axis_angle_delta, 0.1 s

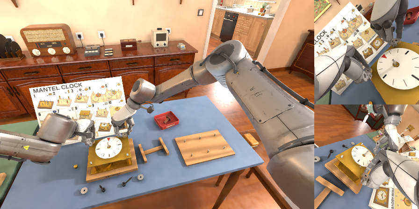R 638 -14 99, 0 2 -100, -17 99 2, 9, tips 16 32 134, 17 65 135, 7 48 68, -11 47 60. L 642 129 100, 3 1 -100, -96 28 -3, 8, tips 16 -34 134, 17 -67 135, 7 -48 68, -12 -47 60. Base. Camera 139 -23 638, 76 -23 -61, -28 -96 0

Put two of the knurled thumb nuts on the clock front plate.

right position: 0.0 0.0 -0.1; rotation: 0.03 -0.01 -1.00 30.1; gripper: 0.0; thumb: 0.2 1.8 -0.6; index: 0.2 -1.6 -0.5; middle: 0.0 0.0 0.0; ring: 0.0 0.0 0.0
left position: 0.1 -0.2 0.0; rotation: -0.03 0.01 -1.00 30.2; gripper: 0.0; thumb: 0.1 -1.6 -0.5; index: 0.2 1.6 -0.5; middle: 0.0 0.0 0.0; ring: 0.0 0.0 0.0
base: 0.0 0.0 0.0
